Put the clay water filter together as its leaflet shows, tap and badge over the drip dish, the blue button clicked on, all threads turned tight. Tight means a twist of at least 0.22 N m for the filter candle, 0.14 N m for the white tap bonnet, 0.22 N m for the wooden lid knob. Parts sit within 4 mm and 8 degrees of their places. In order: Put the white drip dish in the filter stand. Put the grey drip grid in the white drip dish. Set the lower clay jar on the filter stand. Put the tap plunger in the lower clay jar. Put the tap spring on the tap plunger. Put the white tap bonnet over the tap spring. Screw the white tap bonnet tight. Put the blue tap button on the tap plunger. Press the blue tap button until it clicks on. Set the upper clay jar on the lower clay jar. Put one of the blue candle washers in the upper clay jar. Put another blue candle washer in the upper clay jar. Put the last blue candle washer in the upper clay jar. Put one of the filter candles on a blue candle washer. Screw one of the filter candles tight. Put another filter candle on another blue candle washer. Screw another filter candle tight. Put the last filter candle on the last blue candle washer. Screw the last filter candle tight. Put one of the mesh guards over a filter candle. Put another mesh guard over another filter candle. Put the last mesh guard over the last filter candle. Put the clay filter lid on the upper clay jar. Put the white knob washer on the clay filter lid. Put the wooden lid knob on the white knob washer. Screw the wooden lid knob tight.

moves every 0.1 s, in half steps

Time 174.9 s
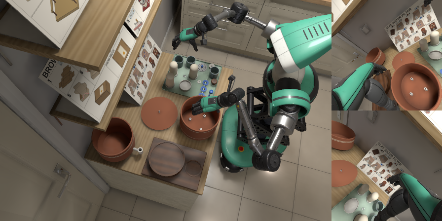C564 R525804493500600500401500514096t515488623i521606624m504606625r487607622l472604602e598797548 L547812407500600500599500486096t515512623i521394624m504394625r487393622l472396602e609810343

hold
hold
R500500497497498500500
R501504493494494500500
R503508486490490501500
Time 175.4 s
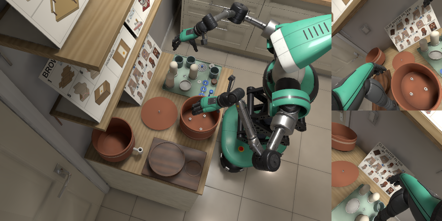C564 R525805492500600497401500512096t515488623i521606624m504606625r487607622l472604602e598798548 L547812407500600500599500486096t515512623i521394624m504394625r487393622l472396602e609810343

R504508479486488500500e507510516
R504508473480486500500e508506517
R508510469476482501500e510512521
R513508462472478503500e511518523
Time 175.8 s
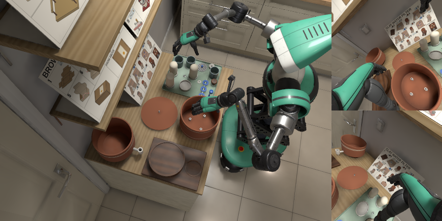C564 R526807486500599483400500500096t515488623i521606624m504606625r487607622l472604602e600800551 L547812407500600500599500486096t515512623i521394624m504394625r487393622l472396602e609810343

R518508459467476501500e513522527
R523500455460476500500e516522530
R527498453455476500500e518526533
R532486450451476501500e521526533
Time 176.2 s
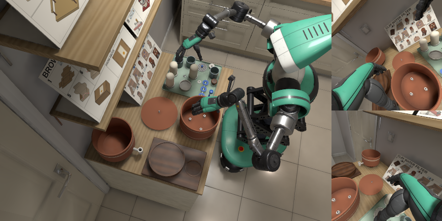C564 R531807477504592460401498485096t515488623i521606624m504606625r487607622l472604602e603804557 L547812407500600500599500486096t515512623i521394624m504394625r487393622l472396602e609810343

R541476453445478501500e525528537
R547466456441478500500e530530538
R549454465435482497500e531530537
R549442473429486497500e537530540
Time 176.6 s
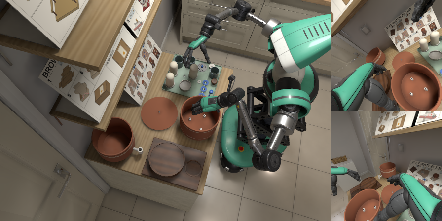C564 R541798466513565425405488473096t515488623i521606624m504606625r487607622l472604602e608810564 L547812407500600500599500486096t515512623i521394624m504394625r487393622l472396602e609810343

R549434487426490494500e541532541
R545426503424494492500e544530541
R540420520421500489500e548528540
R530422538419508484500e552528538
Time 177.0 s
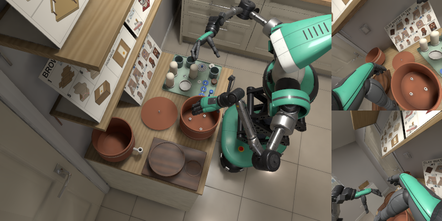C564 R550781466518516403404480479096t515488623i521606624m504606625r487607622l472604602e617815572 L547812407500600500599500486096t515512623i521394624m504394625r487393622l472396602e609810343

R518424558419514482500e557524537
R506434576419520476500e557520534
R489444593415524463500
R472450610405524445500
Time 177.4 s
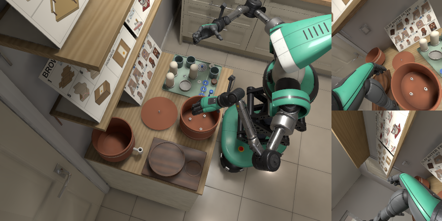C564 R550767480504466406400491499096t515488623i521606624m504606625r487607622l472604602e629819579 L547812407500600500599500486096t515512623i521394624m504394625r487393622l472396602e609810343

R456456623391514428500 L500498500
R445466623380502419500
R442484612376492421500e506494503
R445500598376488427500e497488500
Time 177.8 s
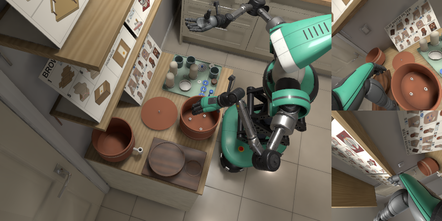C564 R538759506466416457410542489096t515488623i521606624m504606625r487607622l472604602e634818582 L547812407500600500599500486096t515512623i521394624m504394625r488393622l472396602e609810343

R452518585377488434500e496486499
R459534575381490438500e493490499
R470546566383496442500e494488500
R479564555384500444500e497486500
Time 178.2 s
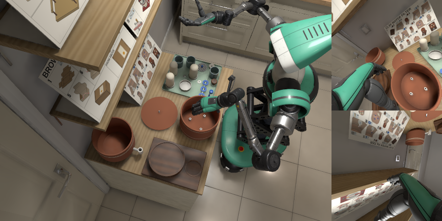C564 R528768527427439529437545436096t515488623i521606624m504606625r487607622l472604602e633816582 L547812407500600500599500486096t515512623i521394624m504394625r488393622l472396602e609810343

R489568542385504448500e497482500
R499572530391508451500e496484499
R510578518397514451500e497486500
R520572508401518452500e496486499
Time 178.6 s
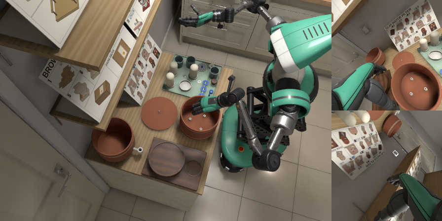C564 R527785534419503558442509419096t515488623i521606624m504606625r487607622l472604602e633812582 L547812407500600500599500486096t515512623i521394624m504394625r488393622l472396602e609810343

R530572501407522455500e497486497
R537568494414526456500e496492499
R541554490419528459500e499484499
R547550487425530459500e500486500
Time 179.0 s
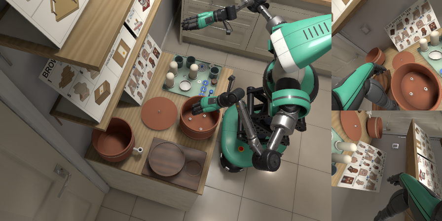C564 R536801532439560552427483433096t515488623i521606624m504606625r487607622l472604602e632810582 L547812407500600500599500486096t515512623i521394624m504394625r487393622l472396602e609810343

R552540487434532462500e504486501
R555534487441532463500e504490501
R557522486446530466500e504492501
R557516489453530468500e510488504
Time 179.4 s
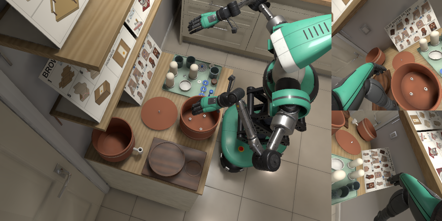C564 R548808529467589531411481459096t515488623i521606624m504606625r487607622l472604602e634808582 L547812407500600500599500486096t515512623i521394624m504394625r487393622l472396602e609810343

R555510490458528469500
R552504490463526472500
R548502491469522475500
R544500493476520479500
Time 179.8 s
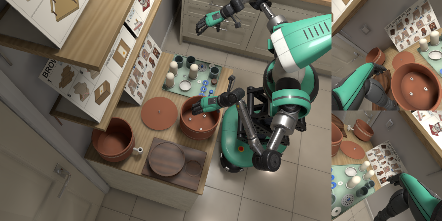C564 R558810526487598513403490477096t515488623i521606624m504606625r487607622l472604602e636806583 L547812407500600500599500486096t515512623i521394624m504394625r487393622l472396602e609810343

R537498494480518483500e513488504
R531498494483514486500e511488503
R523498497489510489500
R516500499492506492500
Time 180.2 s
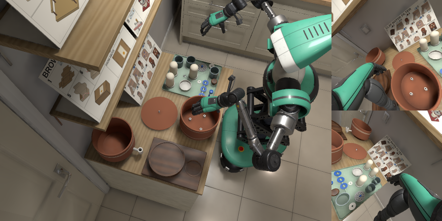C564 R566810525499600501401499488096t515488623i521606624m504606625r487607622l472604602e638805584 L547812407500600500599500486096t515512623i521394624m504394625r488393622l472396602e609810343

hold
hold
R501498499
hold
hold
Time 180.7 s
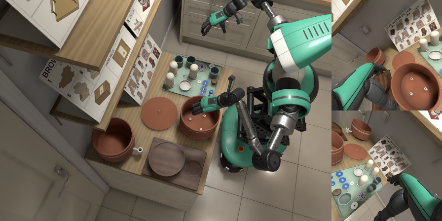C564 R566810525500600500401500489096t515488623i521606624m504606625r487607622l472604602e638805584 L547812407500600500599500486096t515512623i521394624m504394625r487393622l472396602e609810343

R500500500 B500501500
B501506499
B502515497
B503525495
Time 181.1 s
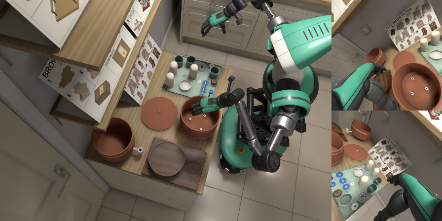C564 R566810523500600499401500489096t515488623i521606624m504606625r487607622l472604602e638805582 L546811405500600499599500485096t515512623i521394624m504394625r488393622l472396602e608810340

B504534494
B506541493
B507549492
B508555490
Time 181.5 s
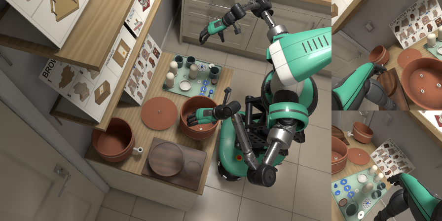C564 R562810507500600500400500491096t515488623i521606624m504606625r487607622l472604602e636805567 L540812390500600499599500483096t515512623i521394624m504394625r488393622l472396602e601810326

B508560489
B509564488
B510568488
B510570487
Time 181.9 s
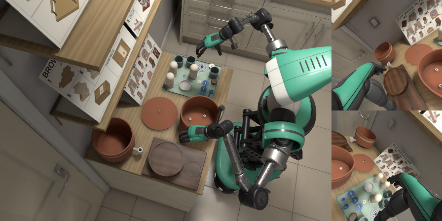C564 R556810484500600500400500495096t515488623i521606624m504606625r487607622l472604602e632805543 L530812368500600500598500480096t515512623i521394624m504394625r487393622l472396602e589810303

B510570487
B510569488
B509567488
B509563488
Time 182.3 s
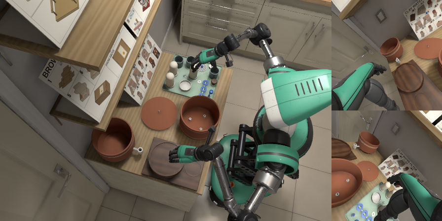C564 R549810464500600500400500498096t515488623i521606624m504606625r487607622l472604602e626805517 L519812348500600500597500477096t515512623i521394624m504394625r487393622l472396602e575810279

B508559489
B508554491
B506548492
B505540493
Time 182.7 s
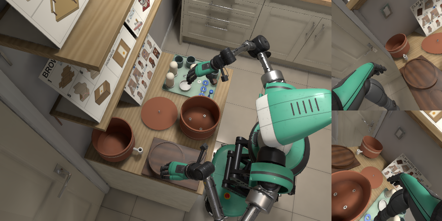C564 R542810443500600500400500501096t515488623i521606624m504606625r487607622l472604602e621805496 L509812329500600500596500474096t515512623i521394624m504394625r487393622l472396602e563810260

B504532494
B503523495
B502514497
hold
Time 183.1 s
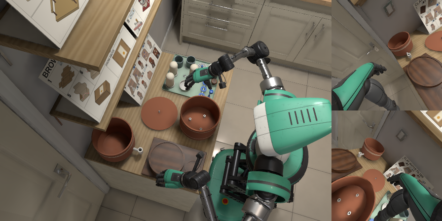C564 R540810436500600500400500502096t515488623i521606624m504606625r487607622l472604602e619805486 L505812322500600500596500473096t515512623i521394624m504394625r487393622l472396602e558810251

hold
hold
hold
hold
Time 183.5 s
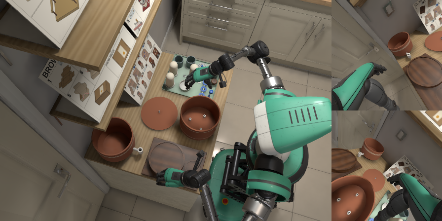C564 R540810437500600500400500502096t515488623i521606624m504606625r487607622l472604602e619805486 L505812323500600500596500473096t515512623i521394624m504394625r488393622l472396602e558810251

hold
R499508499e492518500 L499508499e494514503
R499524501e476548499 L499524501e484540510
R497546503500500497500e466576500 L497544503499500499500e476566513
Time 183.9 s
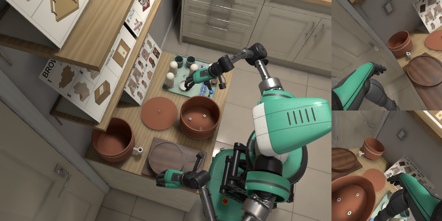C564 R540813437500600500400500502096t515488623i521606624m504606625r487607622l472604602e617809486 L505815323500600500596500473096t515512623i521394624m504394625r487393622l472396602e557813251

R494554503e463586500 L494554503e476576513
R496558501e466586500 L497558500e479576510
R500548497e466580500 L501548499e479572510
R506534497e462574499 L504536499e473568516
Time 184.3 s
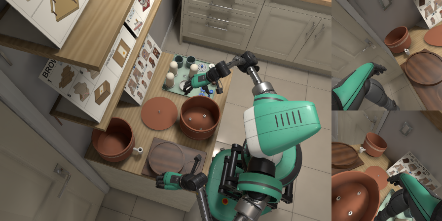C564 R539824437501600500400501502096t515488623i521606624m504606625r487607622l472604602e610826487 L504826323501600499596499473096t515512623i521394624m504394625r487393622l472396602e553829253

R507514499500500503500e462556496 L504514499501500501500e472554517
R504500499e476528496 L504500499e482528513
hold
hold
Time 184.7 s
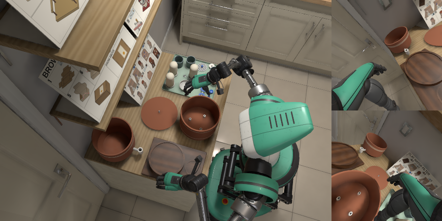C564 R540825437499600500400499502096t515488623i521606624m504606625r487607622l472604602e605833486 L505827323500600500596500473096t515512623i521394624m504394625r487393622l472396602e549836256

hold
hold
hold
Ri501500500r500492501l500499501
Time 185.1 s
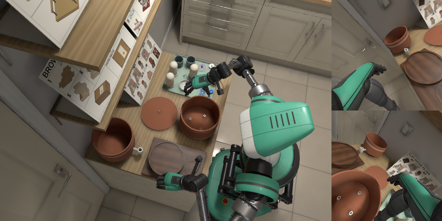C564 R540825437500600500400500502096t515488623i521606624m504606625r487606622l472604602e605833486 L505827323500600500596500473096t515512623i521394624m504394625r487393622l472396602e549836256

Ri502500500m501500500r500462496l502480507
Ri502500500m502500500r502437471l505448498
Rr502447450l507438471
Rr502474452l505459452
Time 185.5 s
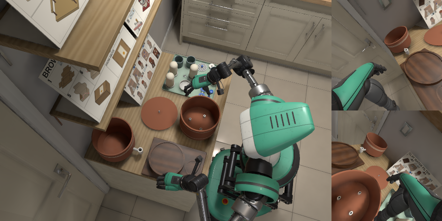C564 R540825437500600500400500502096t515488623i523606624m506606625r489541583l478542589e605833486 L505827323500600500596500473096t515512623i521394624m504394625r487393622l472396602e549836256

Rr501496473l502486462
Rl500500483
Rl500501496
R497510514503496500500t500505501i501492501m500495500r500500499l501501498e520498506
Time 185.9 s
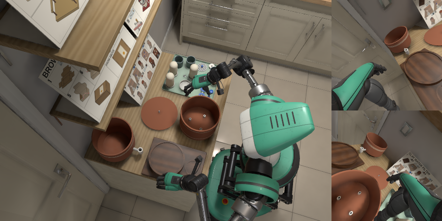C564 R540825437499600500400499502096t515488623i523605624m506606625r490540567l478539561e605833486 L505827323500600500596500473096t515512623i521394624m504394625r487393622l472396602e549836256

R490530538507490501500r500500499e555496516
R486548562510486501500t500505501i500493501m500495500e574500517
R483560579513482501500t500505500i500498500m500495500l500500499e579506514
R482564586514478503500t500504501m500499500e576510508
